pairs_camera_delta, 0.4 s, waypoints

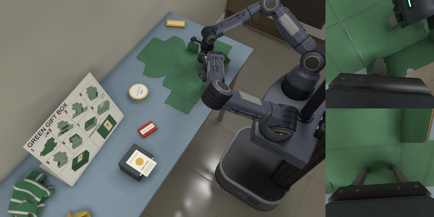R 234 -253 1654, 0 53 85, 52 -73 45, 74. L 240 -146 1557, -2 38 93, 88 -44 19, 0. Base. Camera 1284, 0 -53 -85

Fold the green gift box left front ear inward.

R: position x=+0 y=+6 z=+11 rotation rx=+0.0 ry=+0.0 rz=+0.0 grip=-1 | L: position x=-80 y=+5 z=-2 rotation rx=-2.3 ry=+0.6 rz=-10.2 grip=+1 | base forward=+0 left=+0 turn_left=+0.0
